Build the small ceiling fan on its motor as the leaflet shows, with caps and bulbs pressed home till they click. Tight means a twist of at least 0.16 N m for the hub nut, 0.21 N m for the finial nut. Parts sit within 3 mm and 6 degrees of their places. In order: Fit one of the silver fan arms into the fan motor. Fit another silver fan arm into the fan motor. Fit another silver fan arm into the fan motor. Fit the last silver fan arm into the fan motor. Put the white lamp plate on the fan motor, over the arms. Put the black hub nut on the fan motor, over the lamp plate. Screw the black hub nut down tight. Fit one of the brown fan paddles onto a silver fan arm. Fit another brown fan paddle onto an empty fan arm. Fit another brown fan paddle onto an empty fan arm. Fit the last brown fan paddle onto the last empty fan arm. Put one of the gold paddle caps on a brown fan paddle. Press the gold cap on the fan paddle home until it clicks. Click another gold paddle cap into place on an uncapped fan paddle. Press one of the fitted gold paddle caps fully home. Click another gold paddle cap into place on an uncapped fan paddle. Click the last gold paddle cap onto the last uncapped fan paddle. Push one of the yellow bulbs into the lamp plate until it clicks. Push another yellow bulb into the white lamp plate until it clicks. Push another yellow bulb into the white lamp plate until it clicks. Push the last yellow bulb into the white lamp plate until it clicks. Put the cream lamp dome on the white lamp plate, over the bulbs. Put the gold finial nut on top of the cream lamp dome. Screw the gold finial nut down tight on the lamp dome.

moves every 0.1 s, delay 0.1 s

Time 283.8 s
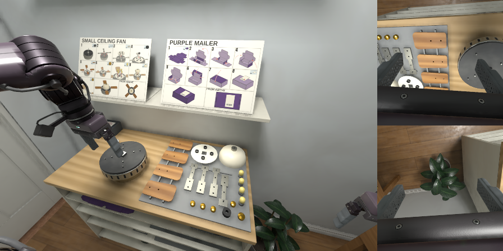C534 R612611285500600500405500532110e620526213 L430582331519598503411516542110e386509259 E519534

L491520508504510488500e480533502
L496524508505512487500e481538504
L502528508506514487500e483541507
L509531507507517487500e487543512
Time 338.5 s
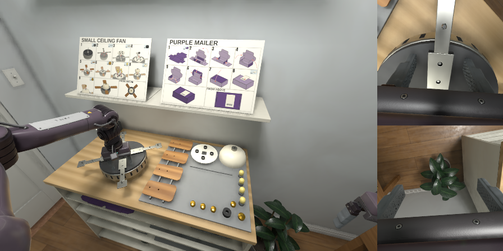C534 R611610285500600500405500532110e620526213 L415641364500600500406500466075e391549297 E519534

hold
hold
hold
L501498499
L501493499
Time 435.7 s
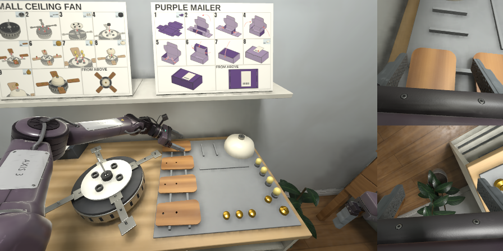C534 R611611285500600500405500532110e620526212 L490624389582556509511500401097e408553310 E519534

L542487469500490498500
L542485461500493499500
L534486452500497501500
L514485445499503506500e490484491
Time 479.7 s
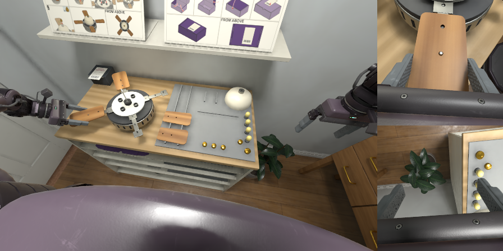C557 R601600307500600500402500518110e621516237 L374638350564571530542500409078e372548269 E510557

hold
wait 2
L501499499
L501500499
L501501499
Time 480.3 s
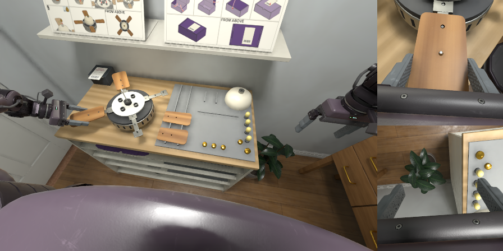C557 R601600307500600500402500518110e621516237 L374638350564571530542500409078e372548269 E510557

hold
L501499499
hold
hold
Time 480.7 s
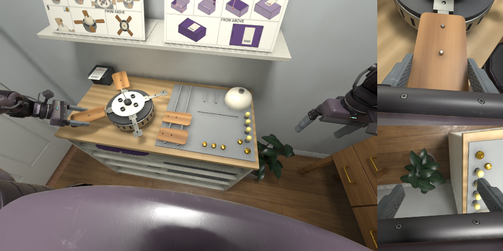C557 R601600307500600500402500518110e621516237 L374639350564571530542500409078e372548269 E510557

L500499499500500500518
hold
L501498498
hold
hold
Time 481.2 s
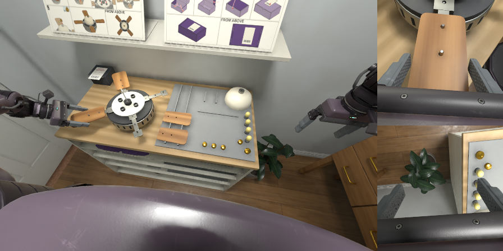C557 R601600307500600500402500518110e621516237 L374639350564571530542500409094e372548269 E510557

hold
L501498499
L501493499
L501487499
L501483499
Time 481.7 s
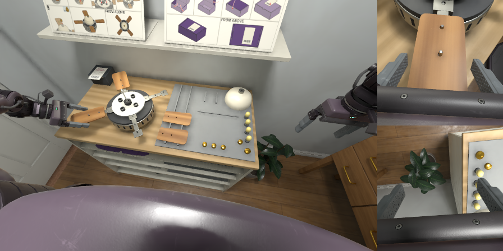C557 R601600307500600500402500518110e621516237 L374638350564571530542500409096e372548269 E510557

L502481498
L504480498500501500500
L508480499500503500500
L520479501500507500500
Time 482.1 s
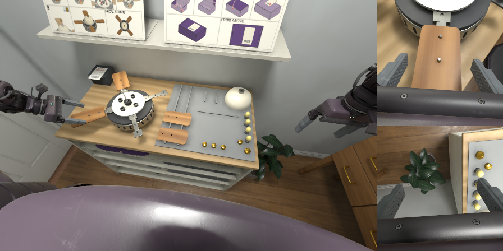C557 R601600307500600500402500518110e621516237 L375631350564570530542500409096e371547267 E510557

L534480503500511500500
L549488503500516500500e506497518
L561498502500520500500
L566502498500520500500
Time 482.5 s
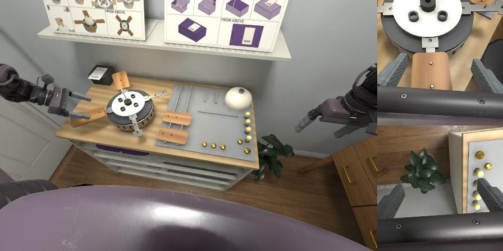C557 R601600307500600500402500518110e621516237 L389624351568571519527500404096e372545271 E510557

L566499495500517500500
L564497489500514500500
L563495485500511501500
L562499483500509502500
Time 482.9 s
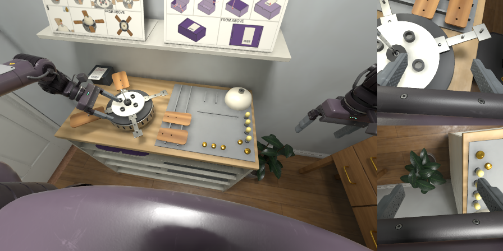C557 R601601307500600500402500518110e620516236 L418624349571571500500500400096e375544276 E510557

L561505483501507502500
L559516484501506503500
L556525486500505504500e514500524
L553532488501503505500
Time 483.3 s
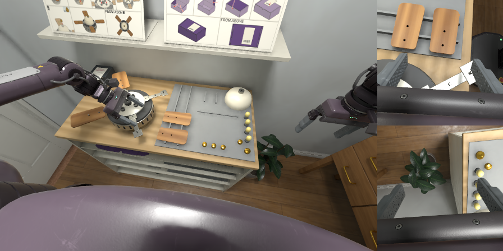C557 R601601307500600500402500518110e620516237 L445627343567574492488500401096e376545280 E510557

L549537489501502505500
L543538489501502504500
L536535491501501504500
L524527494501500503500
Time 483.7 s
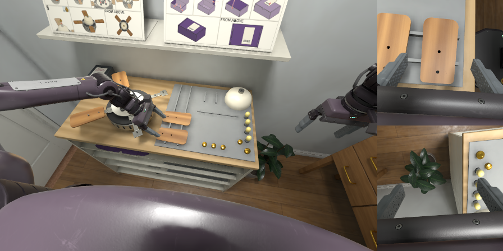C557 R601600307500600500402500518110e620516236 L465641338562578489483499401096e385548292 E510557

L514517497501500502500
L506507498
hold
hold
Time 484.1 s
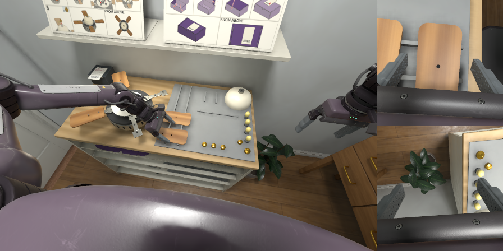C557 R601600306500600500402500518110e620516236 L475651336558581489482500402096e390552297 E510557

hold
hold
hold
L498500500
hold
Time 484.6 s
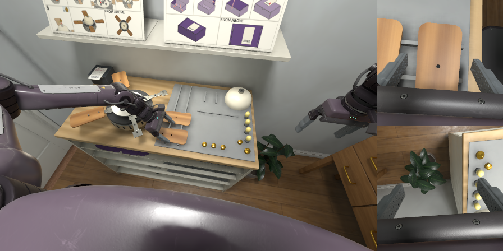C557 R601600307500600500402500518110e620516236 L475651336558581490483500402096e390552297 E510557

hold
hold
L505502498
L511506498
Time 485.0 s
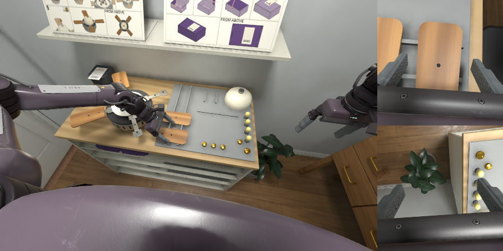C557 R601600307500600500402500518110e620516236 L474652336558581490483500402096e390552297 E510557

L513514498
L510520498
L505519498
L501515498
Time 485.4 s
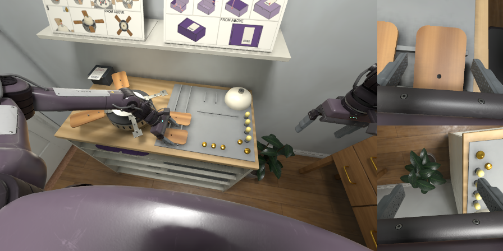C557 R601601307500600500402500518110e620516236 L479658336558581490483500402096e394555300 E510557

L499508499
L499502499
hold
hold
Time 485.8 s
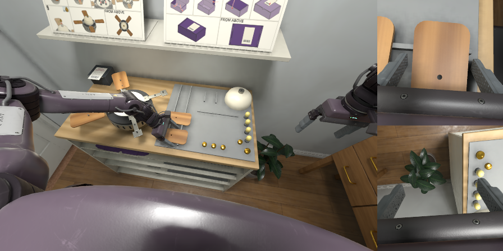C557 R601600307500600500402500518110e620516236 L479662336558581490483500402096e396557301 E510557

L500499499500500501460
L500499499500500501460
L500499499500500500460
hold
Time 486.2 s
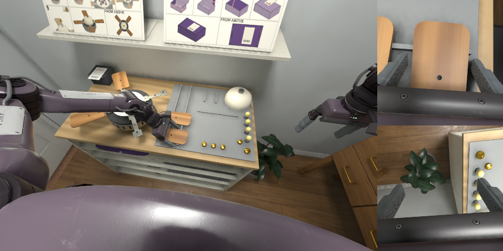C557 R601600307500600500402500518110e620516236 L479662336558581490483500402096e396557301 E510557

hold
L499499499500500500460
L499499499500500500490
L499500499500500500490
L500500499501500500490
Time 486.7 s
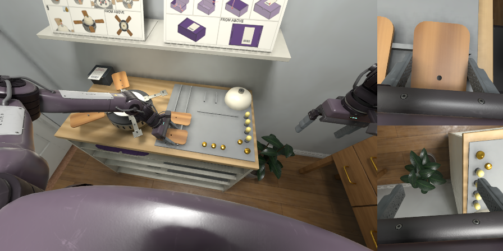C557 R601600307500600500402500518110e620516236 L479662336558581490483500402078e396557301 E510557

hold
L500500499500500500500
hold
hold
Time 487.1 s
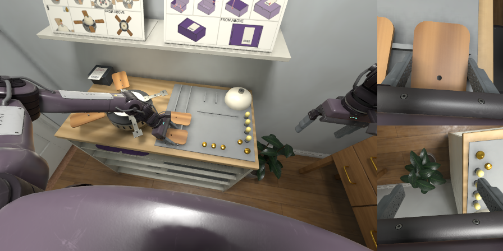C557 R601600307500600500402500518110e620516236 L479662336558581490483500402078e396557301 E510557

hold
hold
L499494499
L499488499
L500483500
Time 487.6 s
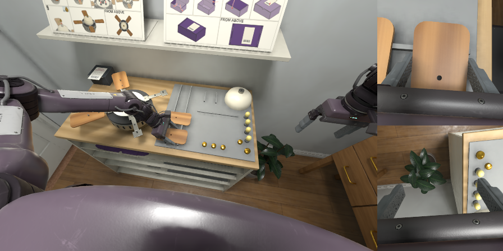C557 R601600307500600500402500518110e620516236 L479660335558581490483500402078e395557301 E510557

L499482500
L499480500500499500500
L498477504500497500500
L494471510500492500500
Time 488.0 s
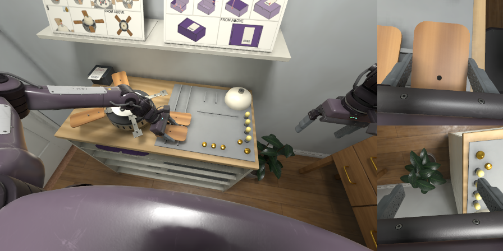C557 R601600307500600500402500518110e620516236 L479653336558581490483500401078e393553299 E510557

L489464520500486501500
L481463534500478502500
L474468545500472502500e490488491
L472479548500473500500
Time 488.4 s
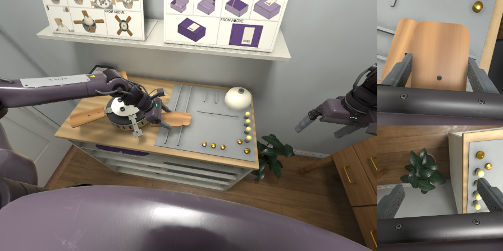C557 R601600307500600500402500518110e620516236 L473637348557582506511500401078e387549294 E510557

L474489545501477498500
L480497533501484498500
L488500519501491498500
L495500507501496499500
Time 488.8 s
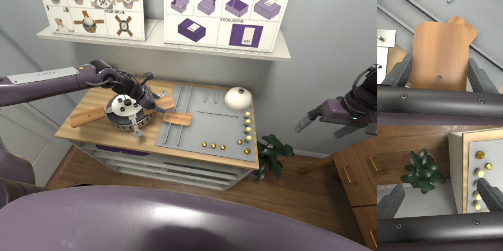C557 R601601307500600500402500518110e620516236 L463633365554581523540500408078e385547292 E510557

hold
hold
L500499499
L500499500
